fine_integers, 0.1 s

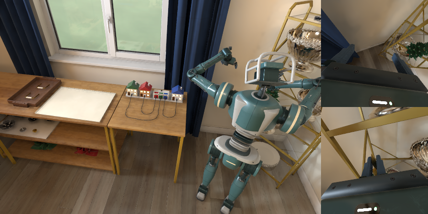R 595 -76 350, 98 -15 -14, -15 -99 1, 12. L 498 316 394, 67 -10 -73, -13 -99 2, 110. Base. Camera -1133 9 1147, 67 40 -63, 54 -84 4
59522,-7580,35010,22911,-1659,19853,1211,49847,31618,39394,28649,-1730,11204,10971,0,0,0

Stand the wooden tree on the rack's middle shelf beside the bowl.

61926,-8672,35459,21495,-1514,21251,39,49790,31611,39430,28643,-1733,11215,10971,-19,-10,-1
